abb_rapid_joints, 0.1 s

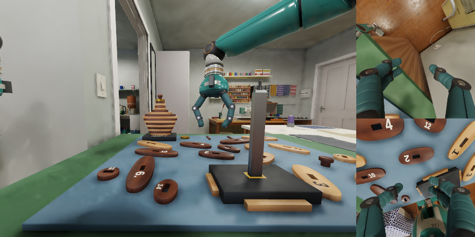R joints 122 44 -96 63 124 -92 156, 557 -106 990, -23 6 -97, -41 -91 4, 53, tips 0 -35 145, 12 35 147, -12 35 147. L joints 80 91 -53 84 -83 95 64, 495 483 974, 0 0 -100, 65 76 0, 57, tips 0 37 146, 12 -36 147, -12 -36 147. Torso joints 433. Base. Head 0 5. Camera 195 0 1034, 100 0 -9, 0 -100 0
T_ROB_R: MoveAbsJ [121.8,43.7,-95.9,63.1,123.9,-91.8,155.9], vmax, fine, tool0;
T_ROB_R: g_MoveTo 53.0;
T_ROB_R: Set_thumb [0.0,-35.4,145.0];
T_ROB_R: Set_index [11.5,34.6,146.6];
T_ROB_R: Set_middle [-11.5,34.6,146.5];
T_ROB_L: MoveAbsJ [80.3,91.2,-53.0,84.0,-82.8,94.9,64.2], vmax, fine, tool0;
T_ROB_L: g_MoveTo 56.7;
T_ROB_L: Set_thumb [0.0,37.3,145.8];
T_ROB_L: Set_index [11.5,-36.5,146.5];
T_ROB_L: Set_middle [-11.5,-36.4,146.7];
Set_torso [433.2];
Set_base [0.0,0.0,0.0];
Set_head [0.0,5.0];

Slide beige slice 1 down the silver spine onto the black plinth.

T_ROB_R: MoveAbsJ [117.0,51.7,-97.2,61.5,129.6,-93.0,161.6], vmax, fine, tool0;
T_ROB_R: g_MoveTo 53.5;
T_ROB_R: Set_thumb [0.0,-35.6,144.9];
T_ROB_R: Set_index [11.5,35.0,146.5];
T_ROB_R: Set_middle [-11.5,35.0,146.5];
T_ROB_L: MoveAbsJ [80.4,91.2,-53.0,84.1,-82.9,95.0,64.3], vmax, fine, tool0;
T_ROB_L: g_MoveTo 57.2;
T_ROB_L: Set_thumb [0.0,37.7,146.0];
T_ROB_L: Set_index [11.5,-36.8,146.6];
T_ROB_L: Set_middle [-11.5,-36.7,147.0];
Set_base [-0.1,-0.2,0.0];
Set_head [0.0,5.2];
